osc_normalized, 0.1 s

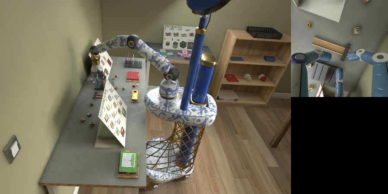R 619 -40 161, -10 16 -98, 99 2 -10, 40, tips 0 -28 133, 24 14 133, -24 14 132. Base. Camera 67 1292 1060, 10 -80 -59, -98 -17 7

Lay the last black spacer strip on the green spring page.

[0.059, -0.014, -0.134, -0.045, -0.031, 0.054, 0.44, 0.000, 0.000, 0.000, 0.000, 0.000, 0.000, 0.000, 0.000, 0.000, 0.000, 0.000, 0.000]
